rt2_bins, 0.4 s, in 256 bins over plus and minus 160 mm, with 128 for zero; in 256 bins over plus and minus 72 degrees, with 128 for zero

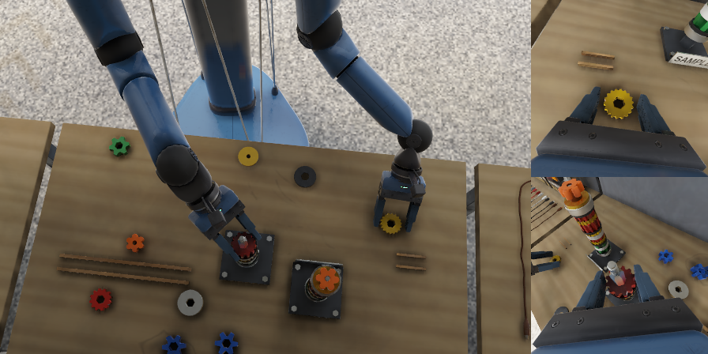R 555 75 195, 54 51 -67, 69 -73 0, 50. L 480 426 20, 73 -14 -67, -19 -98 0, 66. Base. Camera 733 128 1220, -30 0 -95, 2 100 -1

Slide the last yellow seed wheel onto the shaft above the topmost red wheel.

0 128 128 128 128 128 128 67 128 128 128 128 128 128 146 128 128 128
